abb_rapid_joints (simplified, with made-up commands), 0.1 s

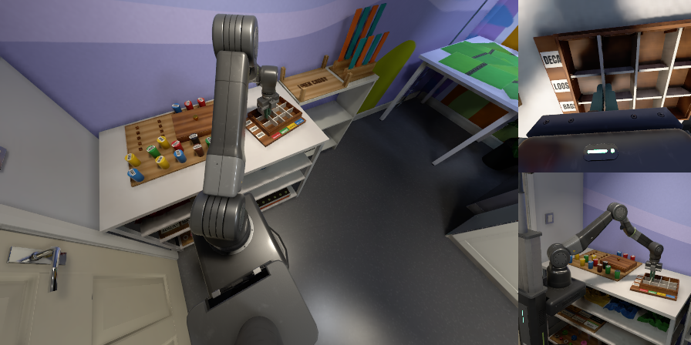R joints 34 62 60 1 57 -46, 554 -408 58, 1 0 -100, 20 -98 0, 3. Torso joints 534. Base. Camera -107 -32 720, 46 -23 -86, -44 -90 0
MoveAbsJ [33.9,62.2,60.4,0.7,56.9,-46.0], v10, fine, tool0;
g_MoveTo 3.1;
Set_torso [534.1];
Set_base [0.0,0.0,0.0];

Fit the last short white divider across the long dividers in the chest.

MoveAbsJ [33.7,63.5,60.2,0.1,56.2,-45.5], v80, fine, tool0;
g_MoveTo 0.1;
